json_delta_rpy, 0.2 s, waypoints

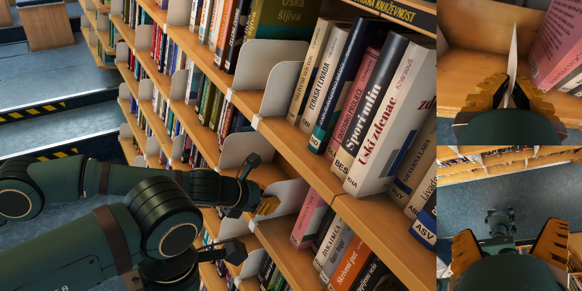R 560 -211 1250, 0 0 -100, 0 -100 0, 87. L 860 20 1119, 84 0 -55, 0 -100 0, 1. Camera 508 -475 1745, 32 72 -61, 91 -42 -1

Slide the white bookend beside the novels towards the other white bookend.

{"right": {"position": {"x": 0.5, "y": -0.1, "z": -0.2}}, "left": {"position": {"x": 1.6, "y": 17.9, "z": -1.0}, "grip": 0.00}}
